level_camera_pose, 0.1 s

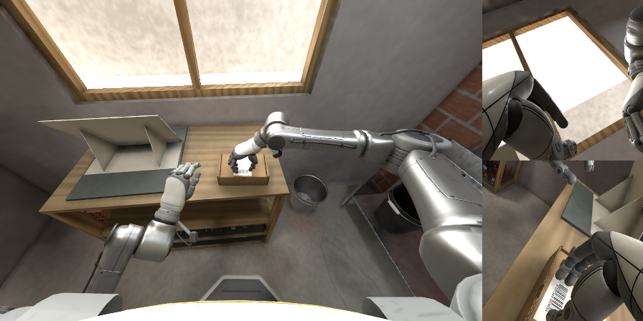R 10 520 420, 0 100 0, -100 0 0, 42, tips 14 22 134, 25 79 135, 6 80 135, -11 81 132. L -146 424 336, 25 34 91, -9 94 -33, 9, tips 16 -33 134, 16 -69 136, 7 -47 80, -11 -43 71. Base. Head 1 48. Camera 1390, 0 74 67, 100 0 0
R502630355500600500400500500042t500500500i500500500m500500500r500500500 L463606334525534591491594467009t500500500i500500500m500500500r500500500 B500500500 E500500

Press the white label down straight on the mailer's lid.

R502633355500600500400500499042t500501500m500501500 Li500501500r500499500
